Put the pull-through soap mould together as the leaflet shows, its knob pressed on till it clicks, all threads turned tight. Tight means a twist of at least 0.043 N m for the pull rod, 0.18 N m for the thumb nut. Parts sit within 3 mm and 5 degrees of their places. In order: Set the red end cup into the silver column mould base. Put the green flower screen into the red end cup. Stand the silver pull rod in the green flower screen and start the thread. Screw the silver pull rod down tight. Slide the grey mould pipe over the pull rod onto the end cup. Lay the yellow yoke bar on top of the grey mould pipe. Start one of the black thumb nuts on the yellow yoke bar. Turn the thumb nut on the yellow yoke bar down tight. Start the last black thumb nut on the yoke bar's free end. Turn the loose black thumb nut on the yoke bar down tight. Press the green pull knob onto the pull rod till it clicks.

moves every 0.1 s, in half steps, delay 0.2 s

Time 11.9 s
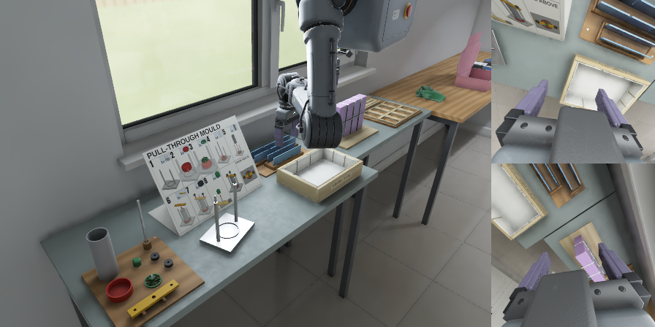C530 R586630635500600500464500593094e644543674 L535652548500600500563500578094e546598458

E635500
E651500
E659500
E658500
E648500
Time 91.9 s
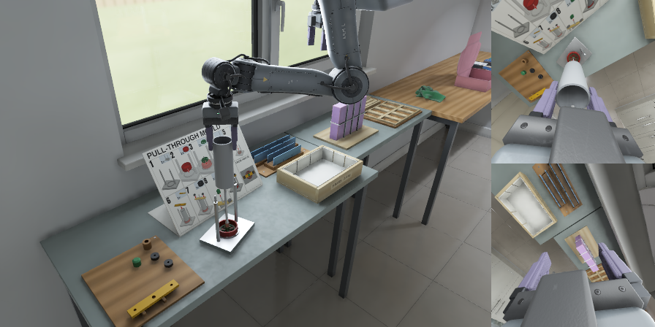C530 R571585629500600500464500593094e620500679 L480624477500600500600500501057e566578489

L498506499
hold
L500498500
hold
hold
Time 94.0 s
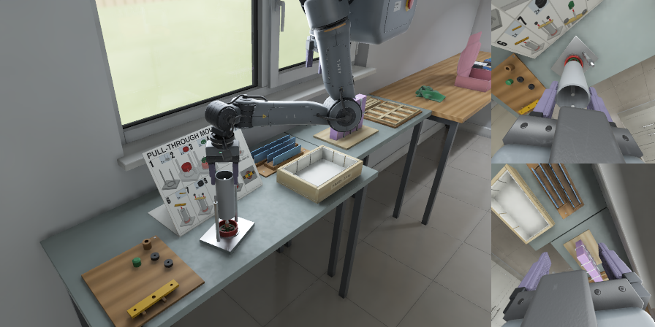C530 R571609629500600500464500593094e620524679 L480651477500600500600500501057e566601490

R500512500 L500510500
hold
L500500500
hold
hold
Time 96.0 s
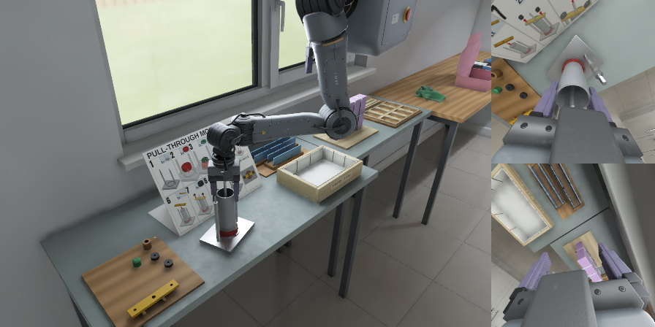C530 R571615629500600500464500593094e620530679 L480667477500600500600500501057e565609497

L500502500498500499515
hold
hold
hold
L500500500
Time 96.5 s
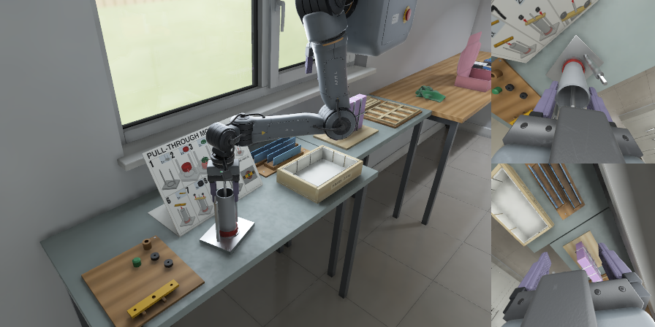C530 R571615629500600500464500593094e620530679 L480667477501600500600499501057e565609496

hold
hold
hold
L500474500
L500446500
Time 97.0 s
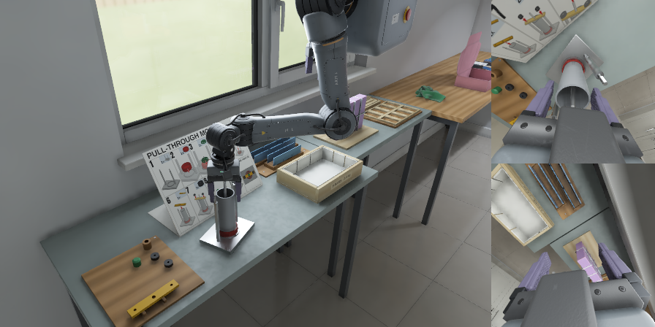C530 R571615629500600500464500593094e620530679 L480667477500600500600500501072e565609496

L499422497
L500412500
L498422499e495494447
L493440496502498501500e486496458
L474460484502488501500e466502472
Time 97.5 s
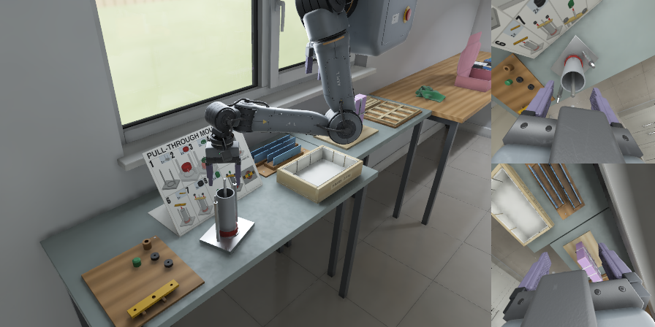C530 R571615629500600500464500593094e620530679 L480649477500600499600500501072e566607485

L453478469501476498500e443506482
L430494450500446500500e419508483
L415508432500418500470e406504481
L419516418500404500500e405498479
L427516409499398502500e410490478
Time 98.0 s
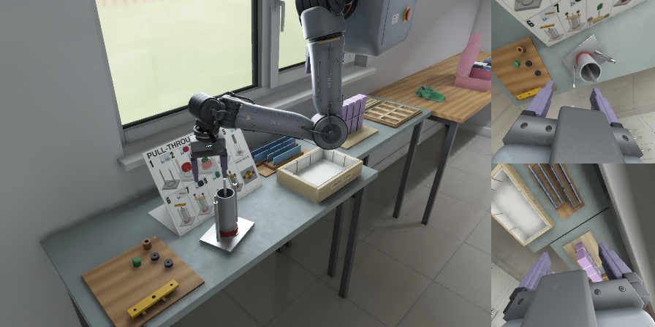C530 R571615629500600500464500593094e620530679 L468642468500600500595500531072e554608478

L435518402497396501500
L443518397498396499500
L447518395499396502500
L451518393499396502500
L453522392497396501500
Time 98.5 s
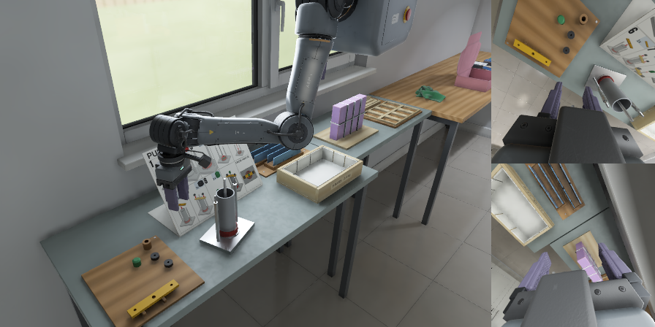C530 R571615629500600500464500593094e620530679 L449647442501600500528499596042e529605472

L453526392497400501500
L459534402497412501500
L467542419498430499500
L478546447498456499500
L487544471497480501500
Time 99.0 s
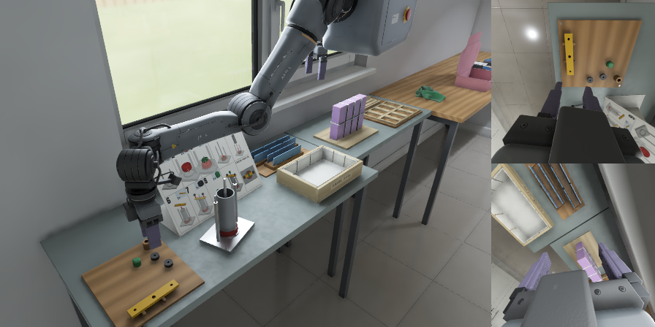C530 R571615629500600500464500593094e620530679 L437655415500600501441500581042e500592471

L494532487497494501500
L498516496
hold
L500504500
hold
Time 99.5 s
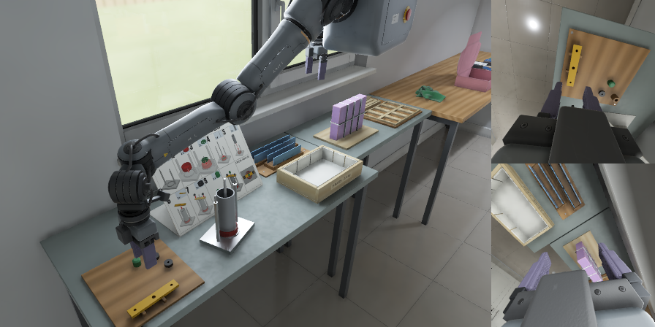C530 R571615629500600500464500593094e620530679 L434662409500600500429500571042e490582468

hold
hold
R500504500 L500504500
R500514500e500514500 L500514500e497512501
R500530500e500530500 L500530500e497530501
R501544498e500544500 L500544500e498540499
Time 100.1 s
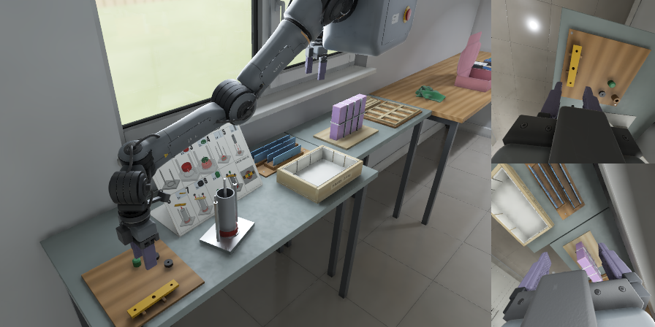C530 R571615629500600500464500593094e620530679 L434663409500600500430500571042e490582468

R500552500e500548500 L501552498e498538499
R500546500e500544500 L501546498e498538499
R500540500e500542500 L500542500e500540500
R500540500e500540500 L500540500e500542500
R500540500e500540500 L500540500e502544501
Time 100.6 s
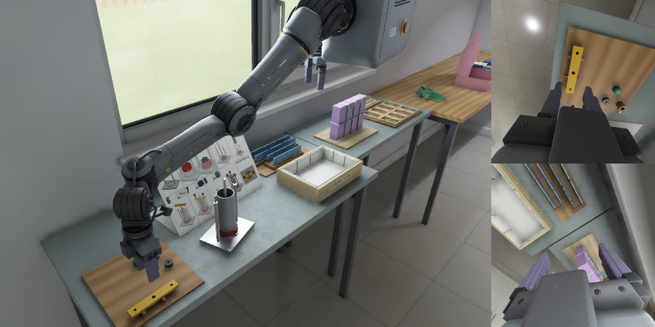C530 R571627629500600500464500593094e620541679 L434675409500600500430500571042e489592468

R500542500e500542500 L500540500e500542500
R500540500e500540500 L500540500e499542502
R500530500e502536501 L500530500e501546503
R500514500 L500516500e501530503
Le502510501
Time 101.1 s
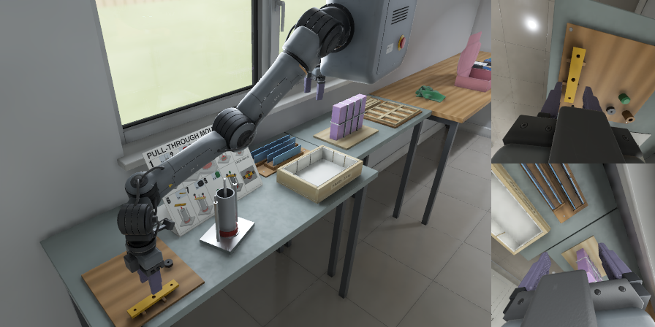C530 R571638629500600500464500593094e620553679 L434686409500600500430500571042e489603468

hold
hold
hold
L500520500
L498538499
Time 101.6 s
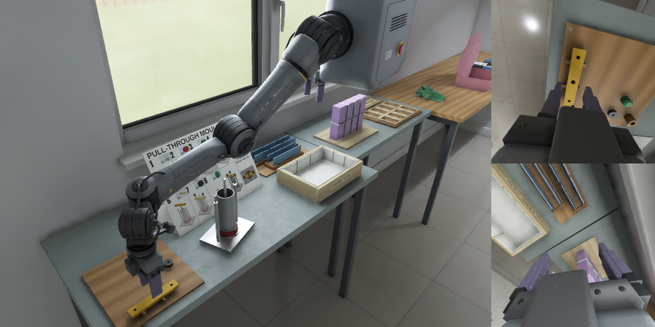C530 R571640629500600500464500593094e620555679 L434688409500600500430500571042e489607468

L497542501
L500536500499498502471
L500524500
L500514500500500500500
hold
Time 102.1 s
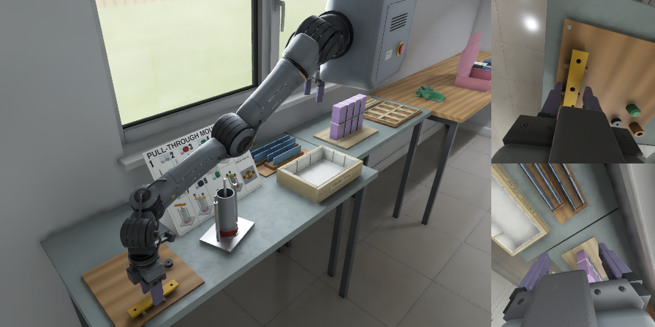C530 R571640629500600500464500593094e620555679 L434696409500600500429500571042e489605466

hold
hold
hold
hold
hold
